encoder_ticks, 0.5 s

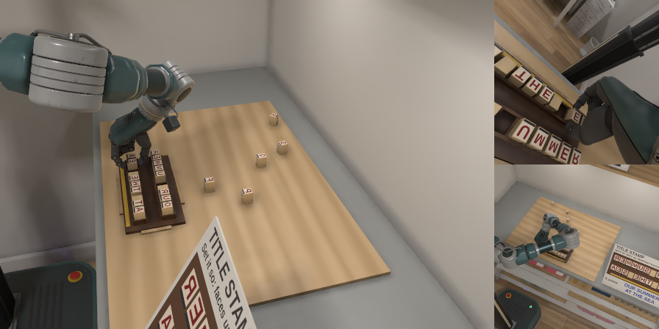R joints 93 45 -118 104 -58 81 44, 376 -145 44, -1 17 -99, -100 -1 0, 13, tips 15 28 125, 15 68 125, 6 45 63, -10 43 56, -22 42 51. Torso joints 674. Base. Camera 390 -1030 643, 23 78 -58, 96 -27 1
3111,2563,704,3227,1389,2972,2548,13,15,28,125,15,68,125,6,45,63,-10,43,56,-22,42,51,674,0,0,2048

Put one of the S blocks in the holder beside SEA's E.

3124,2568,710,3234,1398,2985,2554,21,15,21,125,15,71,125,6,43,74,-10,40,62,-21,40,57,674,0,0,2048
